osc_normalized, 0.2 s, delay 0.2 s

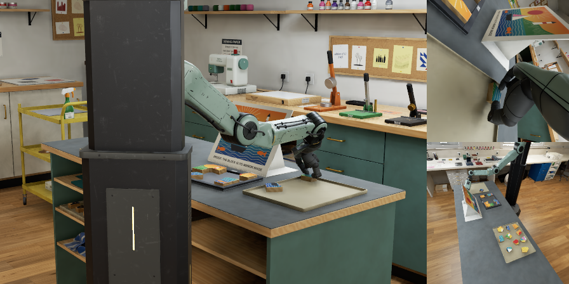R 683 -482 21, 17 -35 -92, 89 45 0, 19, tips 23 29 129, 23 82 131, 8 53 79, -13 50 70. Base. Camera -1591 -321 599, 98 9 -20, 9 -100 0

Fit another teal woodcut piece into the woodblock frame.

[-0.007, -0.001, 0.094, 0.000, 0.000, 0.000, 0.92, 0.000, 0.000, 0.000, 0.000, 0.000, 0.000, 0.000, 0.000, 0.000, 0.000, 0.000, 0.000, 0.000, 0.000, 0.000]
